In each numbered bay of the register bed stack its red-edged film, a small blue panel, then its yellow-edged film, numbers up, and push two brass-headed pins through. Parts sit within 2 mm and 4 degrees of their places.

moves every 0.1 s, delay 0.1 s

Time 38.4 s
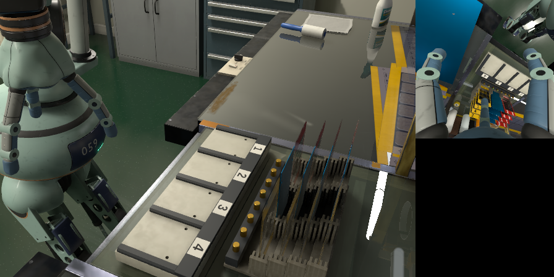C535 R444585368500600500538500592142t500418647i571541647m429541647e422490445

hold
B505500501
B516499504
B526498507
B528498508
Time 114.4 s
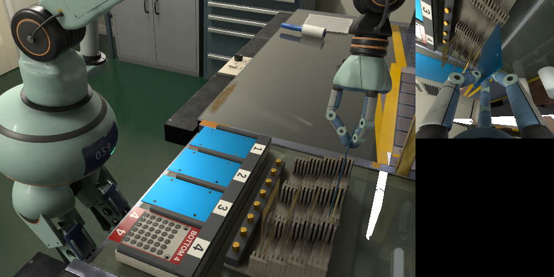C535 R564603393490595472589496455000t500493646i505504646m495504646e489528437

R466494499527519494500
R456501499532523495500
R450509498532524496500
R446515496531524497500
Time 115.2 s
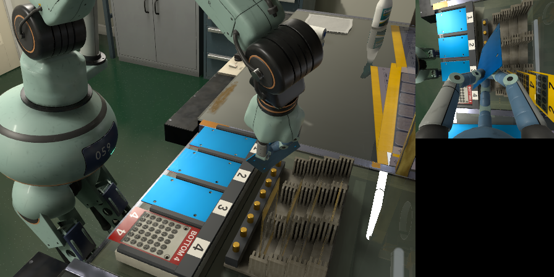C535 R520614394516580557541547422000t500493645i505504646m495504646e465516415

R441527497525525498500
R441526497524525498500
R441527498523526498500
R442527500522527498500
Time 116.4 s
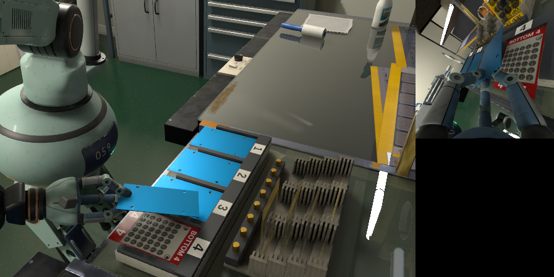C535 R456644395595517525487598483000t500493646i505504646m495504646e407548374

R482515504512522497500
R489512504509518497500
R494508502507514498500
R497505501505509499500
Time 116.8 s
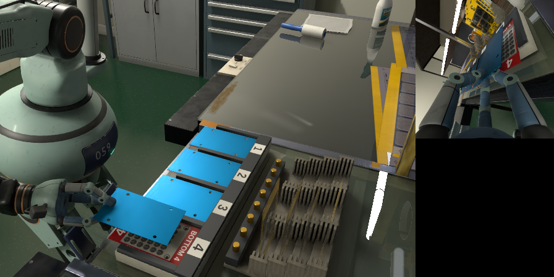C535 R450649396599510497490599502000t500493646i505504646m495504646e393559373

R499503501503504500500
hold
R500500500500500500500
hold
R500501500
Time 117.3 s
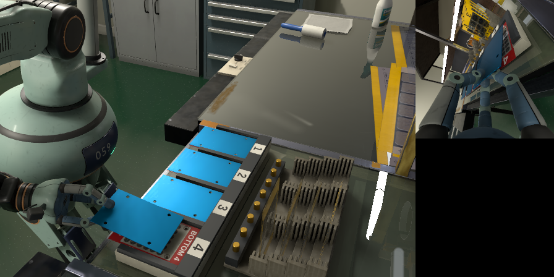C535 R450650396599511495490599504000t500493646i505504646m495504646e391561373

R502507499498501500500
R504514499496501499500
R505514499
R504512498498501499500
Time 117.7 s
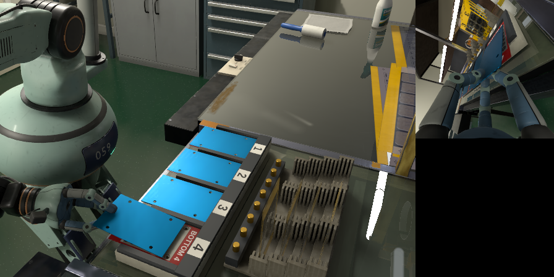C535 R451654395599509494491600501000t500493646i505504646m495504646e393566372

R504511499
R503509499500500500500
R502505499
hold
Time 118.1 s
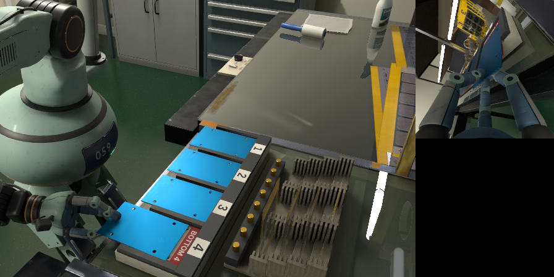C535 R453658395599509493491600500000t500493646i505504646m495504646e395571371

hold
hold
R500500500500500502500t500514492i482489487m518489487
R500500500501500504500t500501500i499500500m501500500
R500500500501500504500t500498500i502501500m498501500
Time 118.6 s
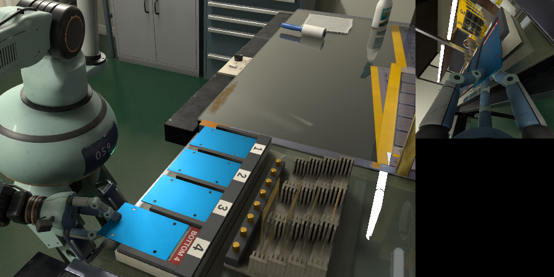C535 R453658395599511493489599500000t500493646i505504646m495505646e395569371

R500501500500500503500t500496500i503502500m497502500
R500501500500500502500t500490499i509504499m491504499
R498500501t500487500i510504500m490504500
R492500503500500500500t500491500
